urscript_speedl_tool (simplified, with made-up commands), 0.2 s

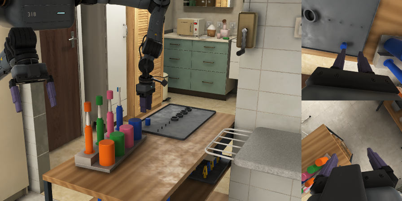R -338 325 1016, 25 89 -37, -80 -3 -60, 94. L -18 521 1591, 0 100 1, -47 0 -88, 38. Camera 619, 0 29 96, 100 -1 0

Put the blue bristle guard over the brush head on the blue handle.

right: speedl(in_tool([0.000, 0.000, 0.000, 0.00, 0.00, 0.00]), a=5)
right: rq_move(0)
left: speedl(in_tool([-0.019, -0.104, 0.108, 0.01, 0.00, 0.04]), a=5)
left: rq_move(151)
